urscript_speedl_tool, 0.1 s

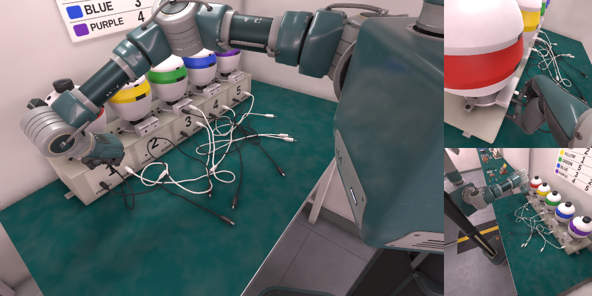R -331 425 480, -36 92 16, 62 11 78, 2, tips 15 35 106, 18 58 109, 7 45 63, -10 43 56, -22 42 51. Base. Camera 538, -2 62 78, 100 3 0

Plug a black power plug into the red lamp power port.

speedl(in_tool([-0.003, 0.001, -0.016, 0.00, 0.00, 0.00]), a=5)
rq_move(246)
set_thumb([0.000, 0.000, 0.000])
set_index([0.000, 0.000, 0.000])
set_middle([0.000, 0.000, 0.000])
set_ring([0.000, 0.000, 0.000])
set_little([0.000, 0.000, 0.000])
set_base([0.000, 0.000, 0.00])
